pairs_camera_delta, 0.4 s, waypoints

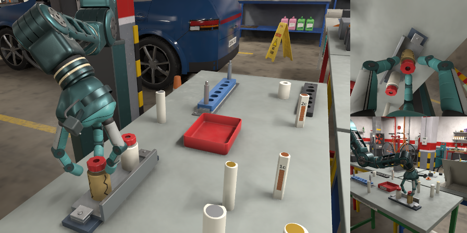R -147 84 532, 1 91 42, -90 -17 40, 47, tips 0 -32 153, 28 16 152, -27 16 152. Base. Camera 1246, -2 -91 -42

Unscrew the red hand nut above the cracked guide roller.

position x=+2 y=+0 z=+0 rotation rx=+0.5 ry=+40.8 rz=+18.9 grip=-14 thumb thumb_x=+0 thumb_y=+8 thumb_z=+0 index index_x=-6 index_y=-4 index_z=+1 middle middle_x=+7 middle_y=-4 middle_z=+1
